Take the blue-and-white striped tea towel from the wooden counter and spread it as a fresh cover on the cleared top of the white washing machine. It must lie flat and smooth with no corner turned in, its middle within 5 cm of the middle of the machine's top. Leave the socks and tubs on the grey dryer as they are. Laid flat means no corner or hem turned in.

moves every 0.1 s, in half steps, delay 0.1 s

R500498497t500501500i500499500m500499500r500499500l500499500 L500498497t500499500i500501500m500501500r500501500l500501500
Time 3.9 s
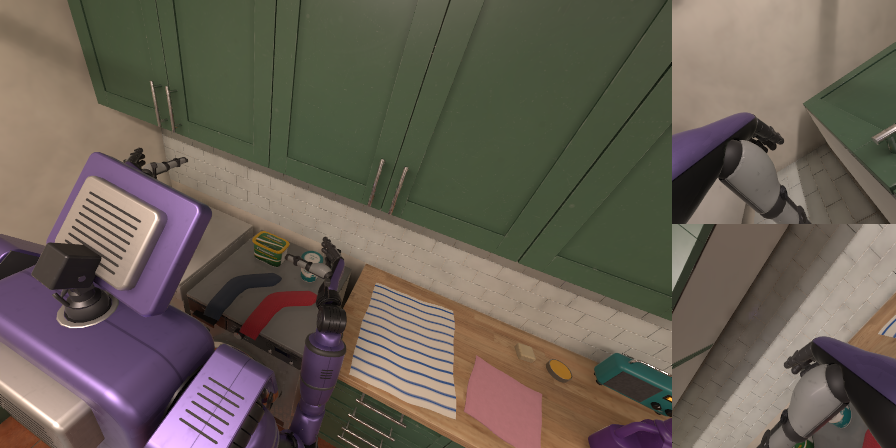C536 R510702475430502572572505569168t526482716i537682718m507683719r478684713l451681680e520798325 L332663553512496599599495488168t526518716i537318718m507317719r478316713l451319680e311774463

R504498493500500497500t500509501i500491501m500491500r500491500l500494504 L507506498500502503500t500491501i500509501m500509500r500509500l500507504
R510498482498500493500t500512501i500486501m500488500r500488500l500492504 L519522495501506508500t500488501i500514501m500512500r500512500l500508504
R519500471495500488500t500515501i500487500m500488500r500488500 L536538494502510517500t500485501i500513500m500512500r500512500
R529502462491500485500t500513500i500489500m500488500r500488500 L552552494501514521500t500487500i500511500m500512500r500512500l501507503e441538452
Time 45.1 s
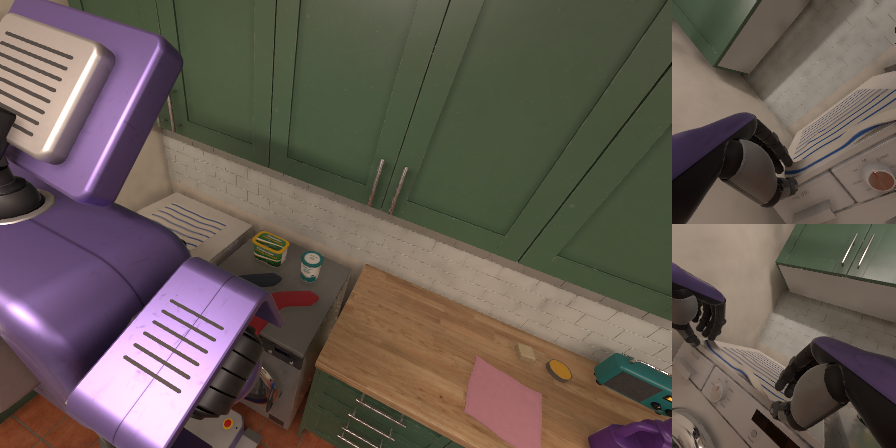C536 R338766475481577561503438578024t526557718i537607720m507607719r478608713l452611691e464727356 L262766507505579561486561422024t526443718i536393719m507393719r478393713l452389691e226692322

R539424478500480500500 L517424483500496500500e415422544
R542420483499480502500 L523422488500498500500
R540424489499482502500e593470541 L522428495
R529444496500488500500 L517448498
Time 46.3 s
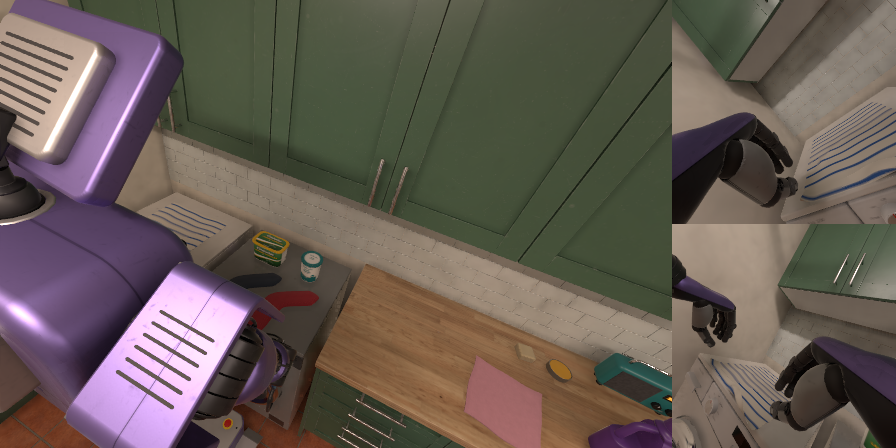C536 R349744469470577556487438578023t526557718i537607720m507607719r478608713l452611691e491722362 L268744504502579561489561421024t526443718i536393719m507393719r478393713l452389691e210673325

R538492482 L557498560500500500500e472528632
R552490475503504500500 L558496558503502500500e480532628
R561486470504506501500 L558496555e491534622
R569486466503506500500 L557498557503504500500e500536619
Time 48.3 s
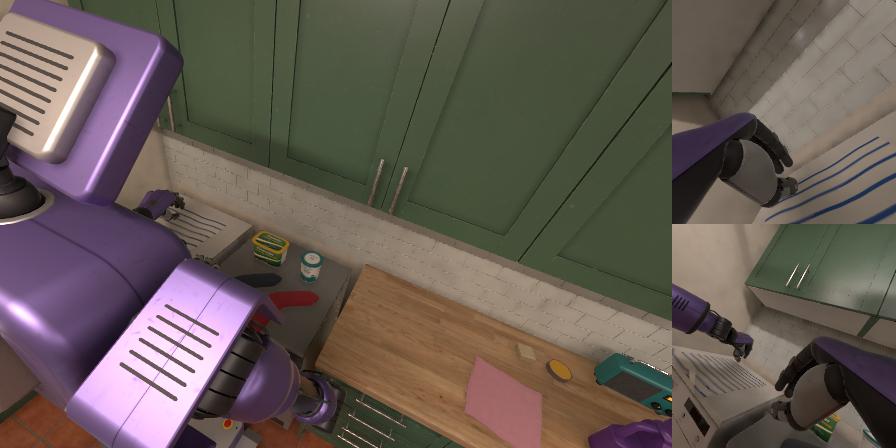C536 R398734447478573565498433574023t526557718i537607720m507607719r478608713l452611691e529720334 L329753578504575566488566426024t526443718i536393719m507393719r478393713l452389691e240711409

L523542545
L513544529
L509540518
L505532507
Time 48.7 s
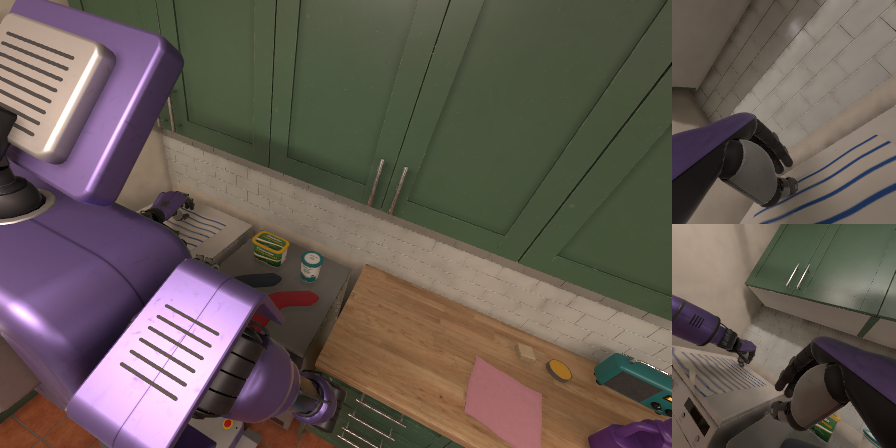C536 R398734447478573565498433575023t526557718i537607720m507607719r478608713l452611691e529720334 L335762590505575566487566426024t526443718i536393719m507393719r478393713l452389691e252717416

L502522501
L502512501
L506506508
L513502521
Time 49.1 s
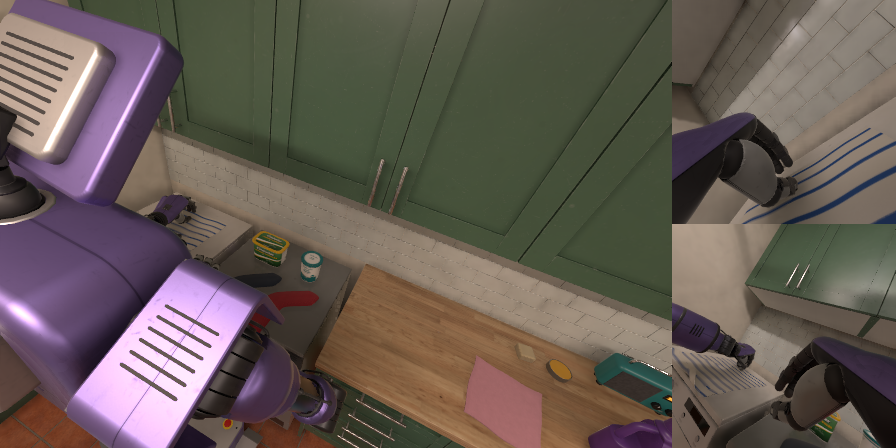C536 R398734447477573565498433574023t526557718i537607720m507607719r478608713l452611691e529720334 L336768592506574567487567427022t526441717i536393719m507393719r478393713l452389691e258720415

L522502533e548498552
L527502540
L528500541t501504501
L525498533t501505501
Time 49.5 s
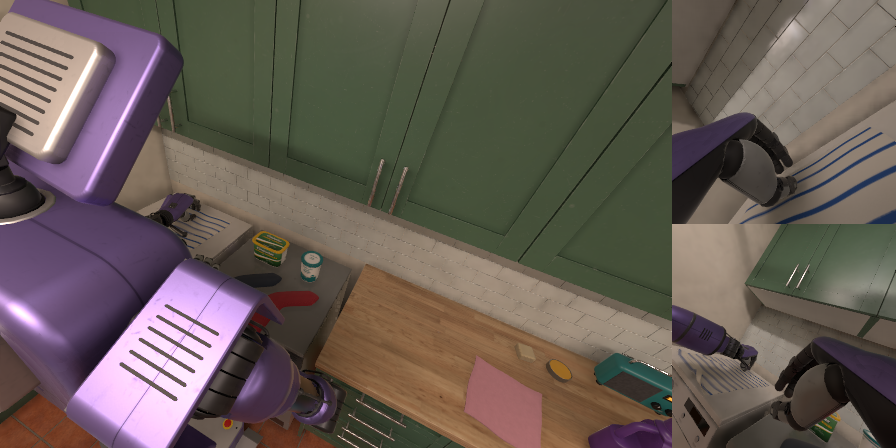C536 R398734447478573565498433574023t526557718i537607720m507607719r478608713l452611691e529720334 L340768599506574567488567426020t526439717i536393719m507393719r478393713l452389691e264720422

L518498522t501506501
L508490512t501506501
L502472504t501506501
L494456492t501504501
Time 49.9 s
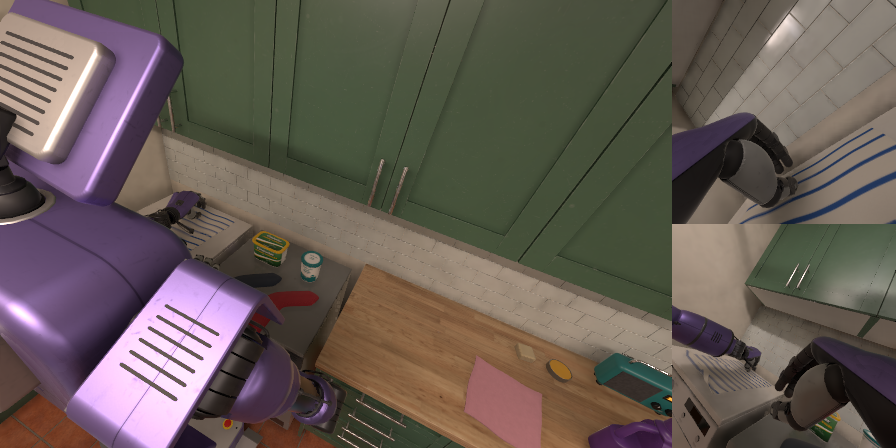C536 R398734447477573565498433574023t526557718i537607720m507607719r478608713l452611691e529720334 L345768605505575566488566426023t526443717i536393719m507393719r478393713l452389691e269719427

L489444478t500499500e472480518
L482444459t499497500e458478507
L475452443e452482489
L468462429e449484477
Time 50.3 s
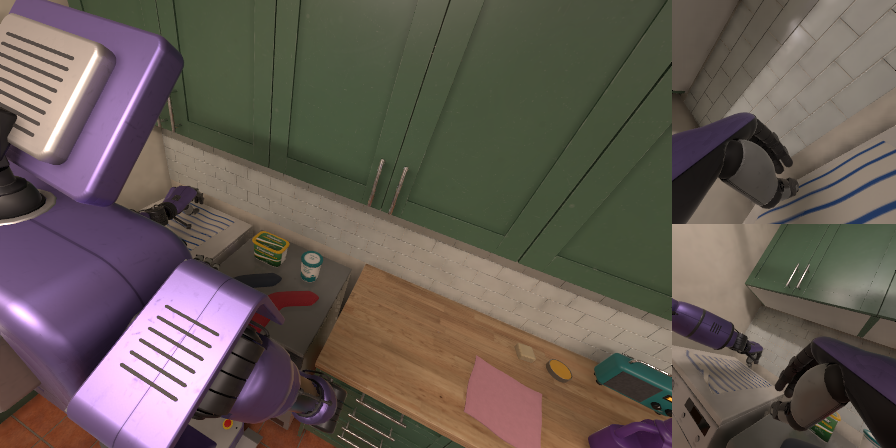C536 R398734447477573565498433574023t526557718i537607720m507607719r478608713l452611691e530720334 L343757601505574567488567427025t527444718i536393719m507393719r478393713l452389691e260716426

L461470421
L457474420
L455480422
L454484423e450480467
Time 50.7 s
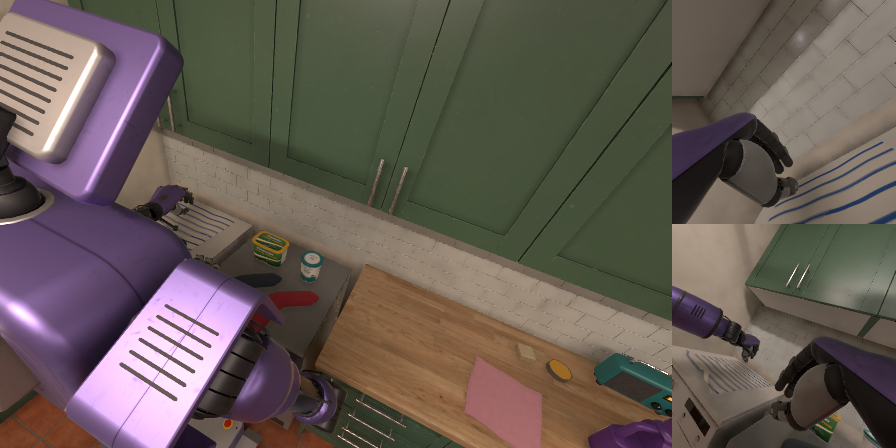C536 R398734447477573565498433575023t526557718i537607720m507607719r478608713l452611691e530720334 L335749584506574567488567427023t526443718i536393719m507393719r478393713l452389691e245712415

L451486424e450474469
L450488425
L448488428
L449490430e460474467
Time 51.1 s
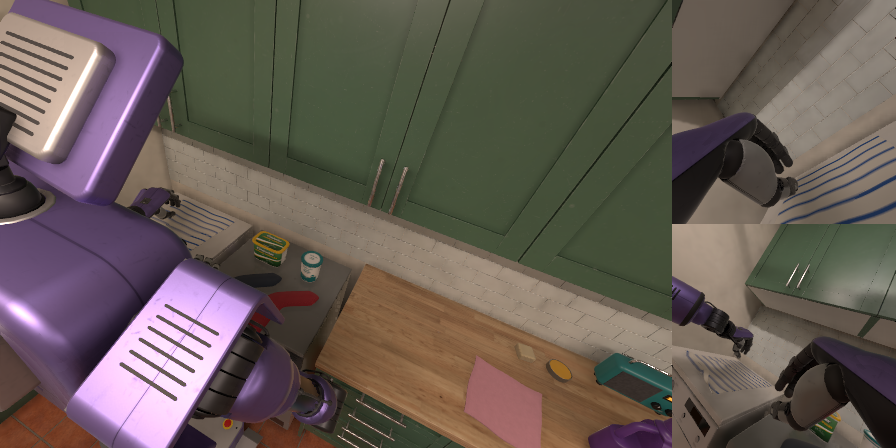C536 R398734447477573565498433574023t526557718i537607720m507607719r478608713l452611691e530720334 L325745567507574567488568427023t526443718i536393719m507393719r478393713l452389691e231707401

L448492431e463472467
L447494433e467474465
L447494433e470474465
L448496434e474476463
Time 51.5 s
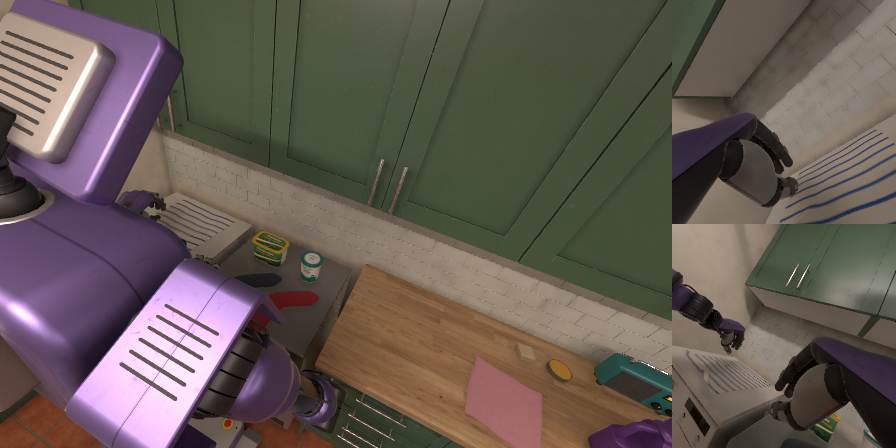C536 R398734447477573565498433575023t526557718i537607720m507607719r478608713l452611691e530720334 L313743552507574567488567427023t526443718i536393719m507393719r478393713l452389691e219700386

L447498436e478476461
L447498436500496503500e481476461
L446498437e485478459
L447500438e487480459
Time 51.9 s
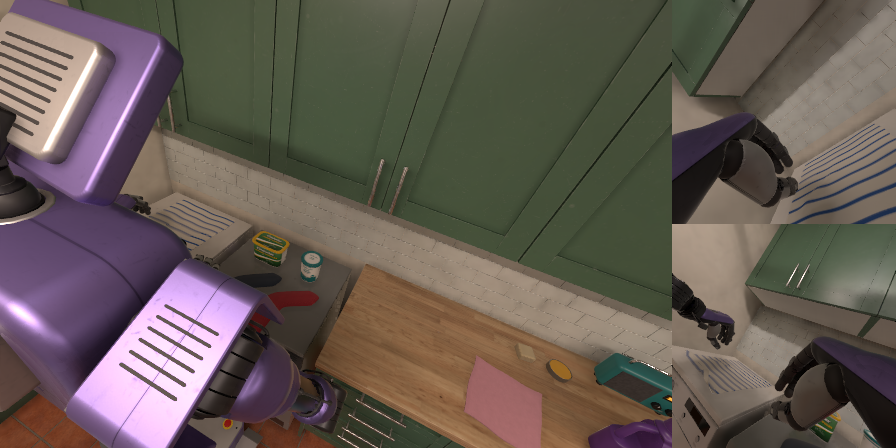C536 R398734447477573565498433575023t526557718i537607720m507607719r478608713l452611691e530720334 L301741538507574567487567427023t526443718i536393719m507393719r478393713l452389691e212692370

L447500438e490480458
L449502440499496502500e493482455
L447502441e497484456
L460502454e498490475
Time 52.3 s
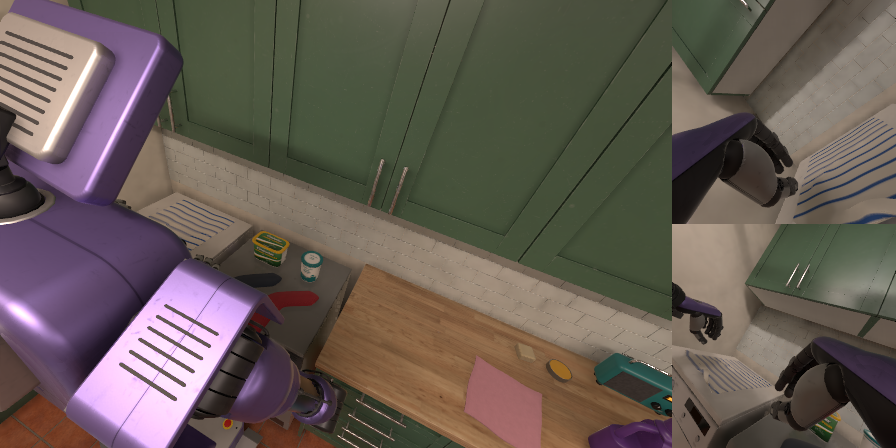C536 R398734447477573565498433575023t526557718i537607720m507607719r478608713l452611691e530720334 L290741525506574567487567427023t526443718i536393719m507393719r478393713l452389691e209686351

L482500478e497498510
L495500496499498502500e494504536
Le490504544
hold
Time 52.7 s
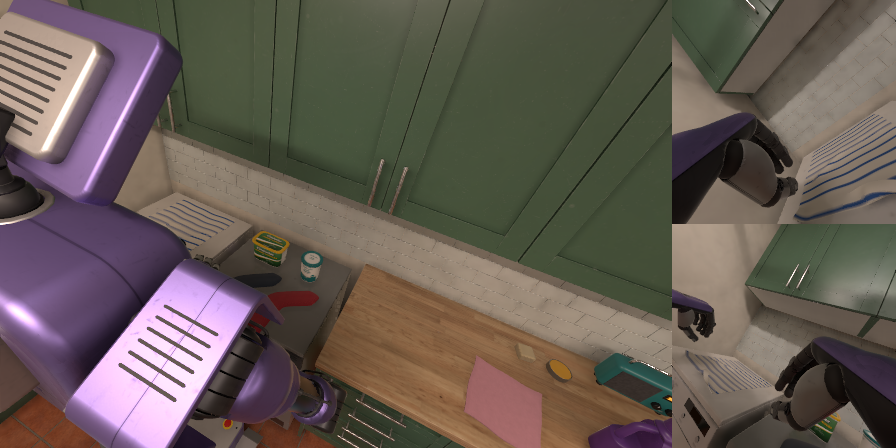C536 R398734447478573565498433574023t526557718i537607720m507607719r478608713l452611691e529720334 L284741519505574567488567427023t526443718i536393719m507393719r478393713l452389691e211684342

hold
hold
hold
L501502496
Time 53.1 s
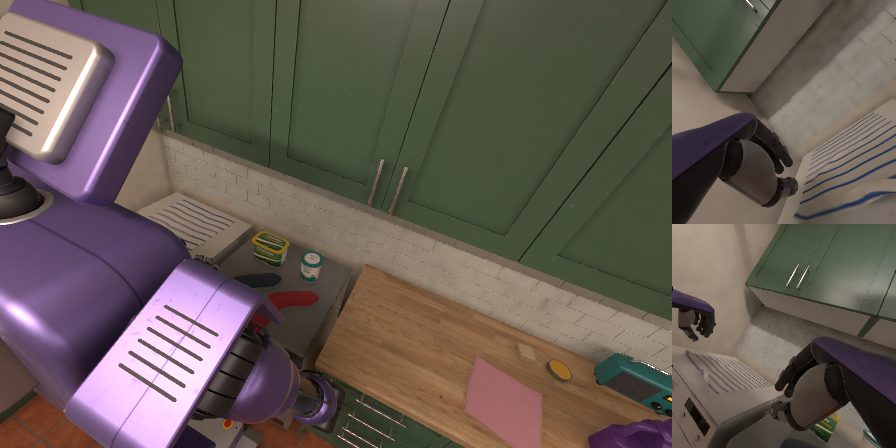C536 R398734447478573565498433574023t526557718i537607720m507607719r478608713l452611691e529720334 L284741519504574567488567426023t526443718i536393719m507393719r478393713l452389691e210684343

hold
hold
hold
L534500502498494499500t500504500i500496500m500496500r500495500l500496500e493516569
